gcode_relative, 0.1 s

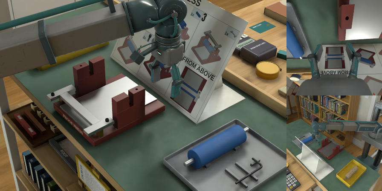R 743 -347 111, 0 1 -100, 1 100 1, 70. Base. Camera 70 -1090 832, 50 62 -60, 78 -62 0

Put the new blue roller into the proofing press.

G91 G1 X0.8 Y-24.0 Z-1.2 A0.0 B-0.2 C-0.3 S69.6
